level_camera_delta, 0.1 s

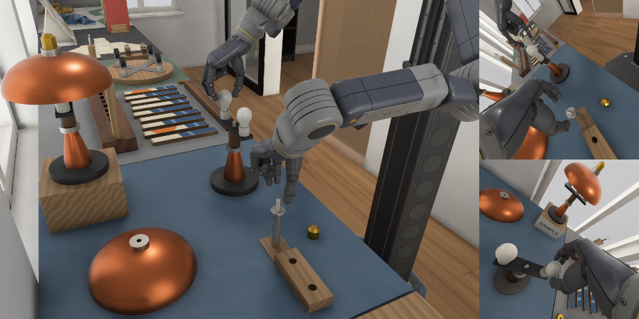R -36 335 891, -1 100 3, -96 0 -27, 36, tips 14 21 124, 25 72 126, 7 71 126, -10 43 56, -22 42 51. L 80 415 598, 0 100 0, 32 0 -95, 48, tips 15 -15 125, 23 -78 125, 6 -78 125, -10 -40 66, -21 -39 60. Base. Camera 1348, 0 51 86, 100 0 0

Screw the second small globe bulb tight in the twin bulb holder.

R500501500500482500506t501497500i500503500m500504500r500499503l500499503 L500500500500500500501t500500500i500500500m500500500r500500500l500500500 B500500500
